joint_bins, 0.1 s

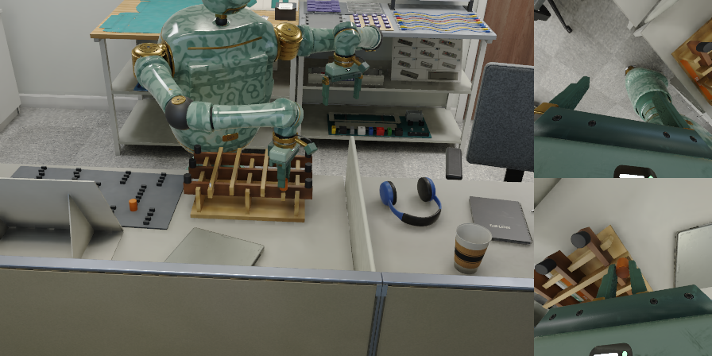R joints 94 7 -79 67 -142 118 -22, 580 -19 142, 0 0 -100, 65 -76 0, 21. L joints 77 81 -45 140 153 -134 109, 333 327 234, 0 0 -100, 0 -100 0, 110. Torso joints 239. Base. Camera 1801 -699 1007, -76 39 -52, 45 89 1

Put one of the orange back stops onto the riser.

131 129 125 130 132 126 170 1 130 128 128 128 131 126 130 255 126 128 128 128
